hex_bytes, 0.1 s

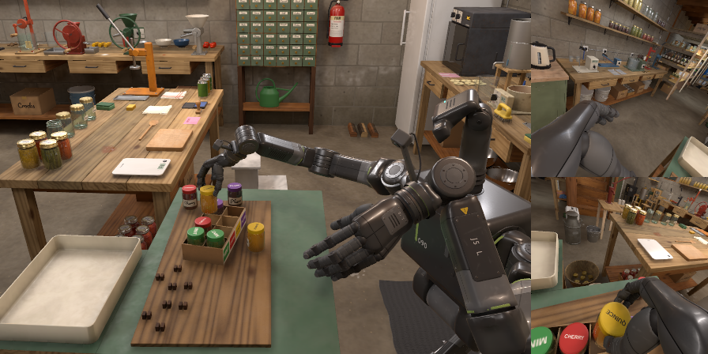R -190 689 1336, -22 94 -25, -74 1 68, 48, tips 15 14 124, 24 78 125, 6 77 125, -10 43 56, -22 42 51. L 99 426 638, -73 59 34, 46 5 89, 96, tips 15 12 123, 21 -106 124, 4 -106 125, -13 -107 122, -28 -104 102. Base. Camera 871, 0 43 90, 100 0 0

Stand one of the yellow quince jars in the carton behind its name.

7DF807876800800800A7F800800800800800800800800800800800800800800800800800800800800800000800800800800800800800800800800800800800800800800800800
